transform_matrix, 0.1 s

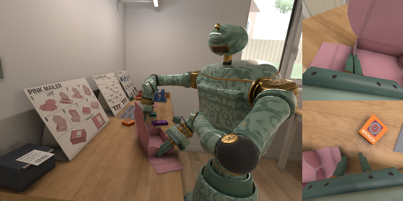R 477 -200 29, 18 -1 -98, 2 -100 1, 37. L 469 84 17, 80 2 -61, 3 -100 1, 1. Base. Camera 683 625 377, -29 -93 -24, -96 29 5
right matrix: 0.983 0.018 0.184 0.477 0.020 -1.000 -0.011 -0.200 0.184 0.014 -0.983 0.029; gripper: 0.037
left matrix: 0.605 0.026 0.796 0.469 0.022 -1.000 0.016 0.084 0.796 0.008 -0.605 0.017; gripper: 0.001
base: 0.000 0.000 0.000

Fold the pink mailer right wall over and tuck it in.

right matrix: 0.983 0.018 0.180 0.478 0.020 -1.000 -0.009 -0.190 0.180 0.013 -0.984 0.030; gripper: 0.038
left matrix: 0.607 0.026 0.794 0.470 0.024 -1.000 0.014 0.083 0.794 0.011 -0.607 0.009; gripper: 0.000
base: 0.000 0.000 0.001
